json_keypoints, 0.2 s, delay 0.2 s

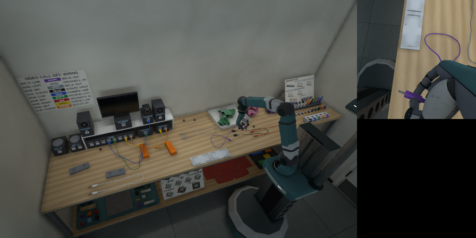R 120 -382 205, -54 56 -63, 62 -25 -75, 1, tips 18 34 106, 19 56 108, 6 45 63. Base. Camera 1053 506 1282, -27 -71 -66, -94 33 3
{"arm": {"points": [183.9, -449.0, 280.5, 113.1, -379.0, 212.7, 126.1, -384.3, 196.9], "thumb": [17.9, 34.2, 106.2], "index": [18.5, 56.1, 108.0], "middle": [6.3, 44.7, 62.6]}, "base": [0.0, 0.0, 0.000]}

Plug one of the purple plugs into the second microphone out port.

{"arm": {"points": [153.9, -460.8, 296.3, 108.1, -378.9, 220.8, 116.4, -390.0, 206.4], "thumb": [18.8, 38.4, 104.1], "index": [19.7, 51.1, 105.2], "middle": [6.3, 44.7, 63.5]}}
